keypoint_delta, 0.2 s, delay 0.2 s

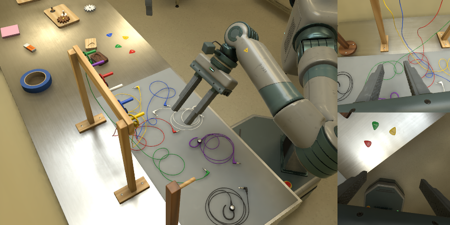R -57 674 1183, 0 100 0, 21 0 98, 128. L 46 671 579, -57 74 -37, -59 -5 80, 48. Camera 847, 1 75 66, 100 -1 0

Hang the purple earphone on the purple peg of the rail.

R500500500500500500500500500 L507556492612566569621560576
